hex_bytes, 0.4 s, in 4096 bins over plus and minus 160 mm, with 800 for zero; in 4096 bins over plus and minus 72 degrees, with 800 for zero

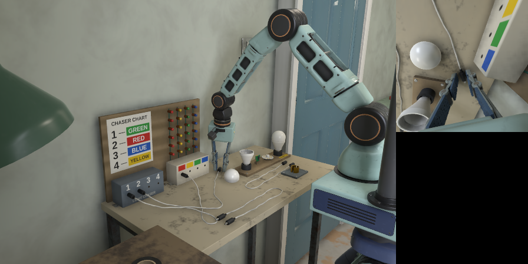R 84 497 1258, -2 99 16, -97 -6 24, 24. Base. Camera 523, 0 27 96, 100 1 0

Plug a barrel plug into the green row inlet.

8027FD82C7F680A7F5FFF800800800
